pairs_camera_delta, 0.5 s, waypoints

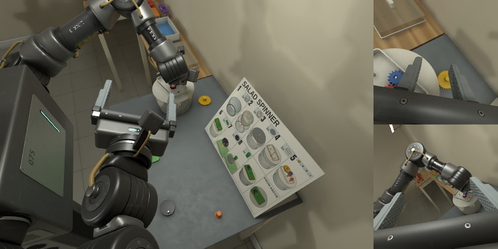R -90 -58 414, -2 -77 64, 96 17 24, 110. L 17 -223 941, 30 -19 94, 92 30 -23, 46. Camera 818, -2 -59 -81

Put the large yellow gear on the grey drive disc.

R: position x=+0 y=+0 z=+0 | L: position x=+60 y=+42 z=+34 rotation rx=-2.3 ry=-12.7 rz=-17.0
